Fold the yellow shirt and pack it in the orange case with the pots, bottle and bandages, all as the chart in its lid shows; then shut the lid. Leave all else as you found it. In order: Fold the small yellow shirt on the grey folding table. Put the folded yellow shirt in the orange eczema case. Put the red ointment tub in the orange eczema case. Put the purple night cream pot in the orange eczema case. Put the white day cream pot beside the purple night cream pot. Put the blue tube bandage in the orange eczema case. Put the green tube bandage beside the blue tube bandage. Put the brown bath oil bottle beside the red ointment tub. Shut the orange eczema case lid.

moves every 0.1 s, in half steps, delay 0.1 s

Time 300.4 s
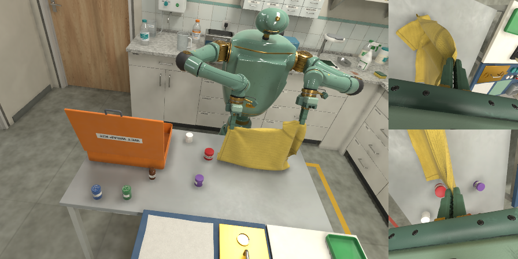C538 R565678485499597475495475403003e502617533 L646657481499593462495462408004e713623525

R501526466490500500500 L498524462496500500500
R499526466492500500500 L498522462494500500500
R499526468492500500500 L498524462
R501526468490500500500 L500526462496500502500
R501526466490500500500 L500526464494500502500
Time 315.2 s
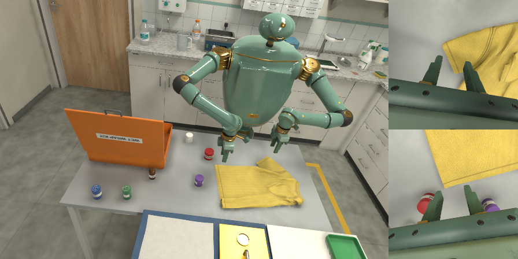C538 R561713471500600500504500400042e502635506 L634713495500600500509500400042e705657503

hold
R498512504 L500510502500502500500
R498526506500498500496 L500524502
R496546506 L500542502500502502500
R494560508498496500497 L498556502500502502497
R492568510498494500500 L500564504500504500500
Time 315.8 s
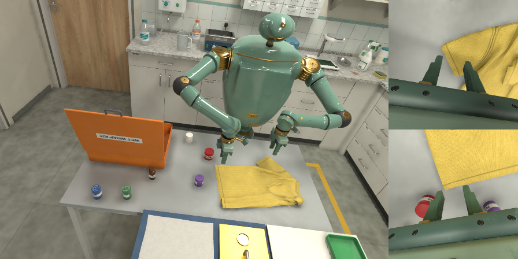C538 R560719472500600500505500400038e502638506 L634719496500600500508500400042e705660505

R492566510 L500560504
R494552508500498500500 L498546502498502502500
R498534506500498500500 L498530502500502502500
R498516504 L500514502
hold
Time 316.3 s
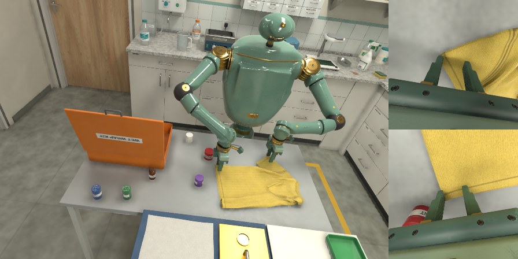C538 R559734474500600500508500400034e504646508 L634733496500600501505501400039e704668510

hold
hold
R502500500 L500500500
R502502500 L500504500
R500504500 L500504502
R498504502 L500504502
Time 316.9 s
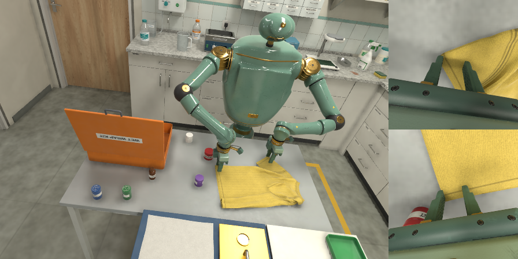C538 R559735474500600500508500400034e504647508 L634734496500600501505501400039e704668510

R500504502 L500504500
R500506500500500500497 L500504500
R500506500500500500508 L500504500
R500504502 L500506502
hold
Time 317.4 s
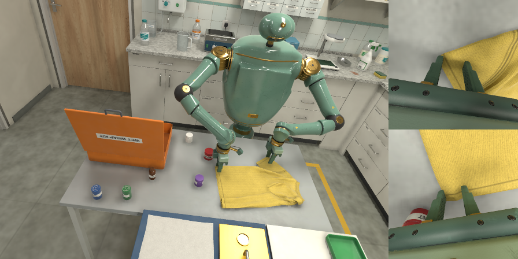C538 R558736474500600500508500400031e504647508 L634735496500600501505501400039e704669510

R500506502 L500506500500500500500
L500504500
R500504502
R500504502500500500495 L500504500500500500492
hold
L500504502
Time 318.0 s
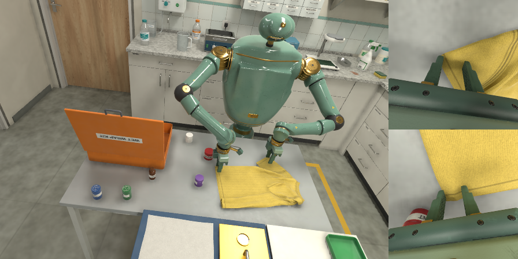C538 R559736474500600499508499400027e504647508 L634735496500600500505500400031e704669510

L500504502502500500500
R498504502502500500494 L500504502502500500494
hold
hold
R500506502
R500506502500500500494 L500504502500500500493
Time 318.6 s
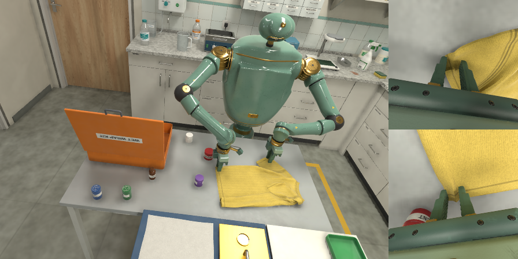C538 R558736474500600500508500400022e504647508 L634735496500600500505500400025e704669510

R498504502
R498504502
L500504502502500500500
R498504502502500502495 L500504502502500500494
hold
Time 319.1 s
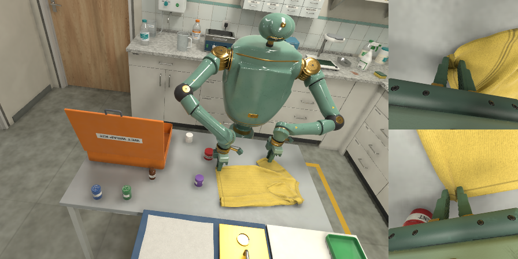C538 R558736474500600499508499400011e504647508 L634735496499600500505500400013e704669510

R500506502500500500500
hold
R498504502500500500496 L500504502500500500495
hold
hold
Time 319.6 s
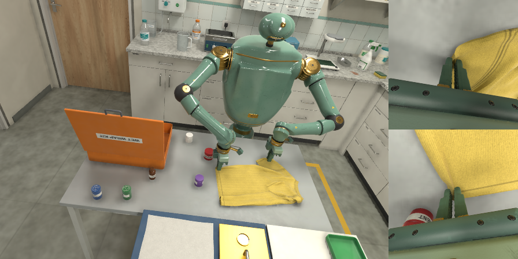C538 R558736474500600499508499400007e504647508 L634735496499600500505500400007e704669510

hold
L502506500502500500495
R500506502
L502504500
hold
hold
R498504502
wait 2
R500506502
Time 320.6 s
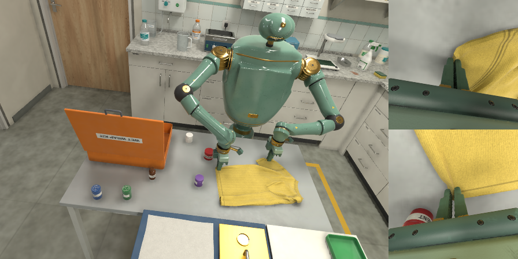C538 R559736474500600499508499400007e504647508 L634735496499600501505501400002e704669510

hold
hold
hold
R498504502
hold
hold
hold
R500506502
hold
hold
hold
hold
R498504502
hold
hold
R500506502
hold
hold
hold
hold
R498504502
hold
hold
R500506502
hold
hold
hold
R498504502
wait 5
R500506502
hold
hold
R500504502
hold
hold
hold
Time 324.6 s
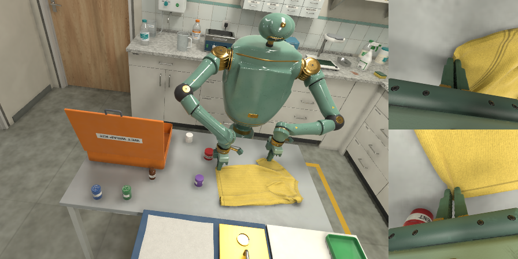C538 R559736474500600499508499400007e504647508 L634735496499600501505501400002e704669510

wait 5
R500502504 L502500504500500498500
R500496510502500500500 L502494506498502498500
R503492516502502500500 L505488512
R507488520 L507484516500502498500
R509490522500504500500 L507488518
R509494524502504500495 L509494516500504500500
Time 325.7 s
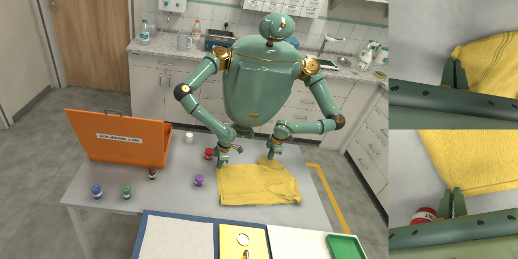C538 R559735477500600500508500400006e503647508 L635733498500600500504500400002e705668510

R509498524502504500500 L511498518
R511498524500504500500 L515498517500502500500
R511498526500504500500 L517498517500504500500
R511498528500506500500 L519498515
R513498527500506500500 L519498515500504500500
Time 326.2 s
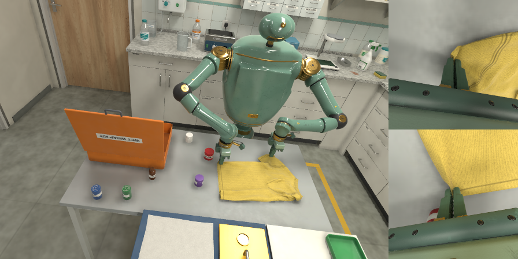C538 R562734482500600500504500400004e502647509 L637732502500600499501499400002e708667512

R515498527500506500500 L523498515
R517500527500506500500 L525498515500504500500
R517500527500504500500 L527500515
R513498521500504500500 L521500513
R509498516 L514500509500502498500
